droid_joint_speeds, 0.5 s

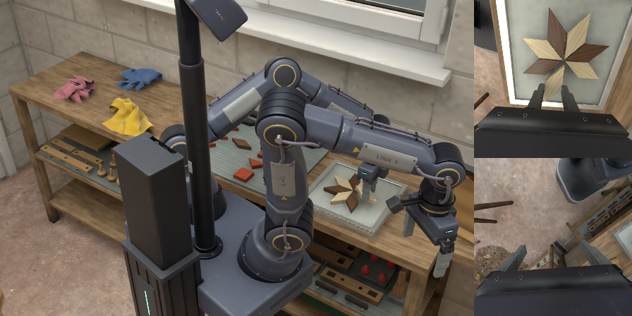R joints 47 -18 -5 108 -14 74 -24, 180 -473 301, -1 0 -100, 44 90 0, 110. L joints -31 71 8 65 -28 60 -27, 501 -128 64, 0 0 -100, 98 20 0, 34. Torso joints 491. Base. Camera -656 -836 1174, 53 60 -60, 73 -68 -3

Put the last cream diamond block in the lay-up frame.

[0.00, 0.00, 0.00, 0.00, 0.00, 0.00, 0.00, 0.00, 0.00, 0.03, -0.01, -0.01, 0.00, -0.02, 0.00, 0.75, 0.000, 0.000, 0.000, 0.000]
